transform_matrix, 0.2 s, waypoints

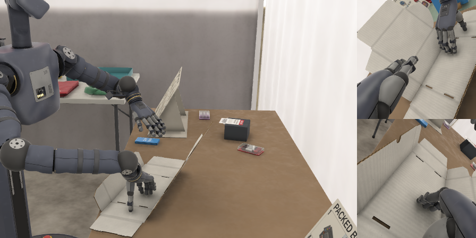R 561 -162 796, 1 3 -100, 2 100 3, 96, tips 15 -9 123, 21 106 124, 4 106 126, -13 107 122, -28 104 102. L 479 116 918, 9 -5 -99, -82 57 -11, 30, tips 57 -103 75, 27 -143 97, 4 -153 102, -18 -145 98, -39 -122 86. Base. Camera 1025 -1305 1516, -26 91 -33, 96 27 1
right matrix: -1.000 0.017 0.005 0.561 0.017 0.999 0.027 -0.162 -0.005 0.027 -1.000 0.796; gripper: 0.096; thumb: 0.015 -0.009 0.123; index: 0.021 0.106 0.124; middle: 0.004 0.106 0.126; ring: -0.013 0.107 0.122; little: -0.028 0.104 0.102
left matrix: -0.569 -0.817 0.093 0.479 -0.822 0.567 -0.052 0.116 -0.011 -0.106 -0.994 0.918; gripper: 0.030; thumb: 0.057 -0.103 0.075; index: 0.027 -0.143 0.097; middle: 0.004 -0.153 0.102; ring: -0.018 -0.145 0.098; little: -0.039 -0.122 0.086
base: 0.000 0.000 0.000

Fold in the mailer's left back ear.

right matrix: -1.000 0.023 -0.003 0.557 0.022 1.000 0.013 -0.157 0.003 0.013 -1.000 0.800; thumb: 0.015 -0.008 0.124; middle: 0.004 0.102 0.127
left matrix: -0.732 -0.678 0.059 0.503 -0.681 0.731 -0.052 0.177 -0.008 -0.078 -0.997 0.904; thumb: 0.056 -0.104 0.075; little: -0.040 -0.123 0.085
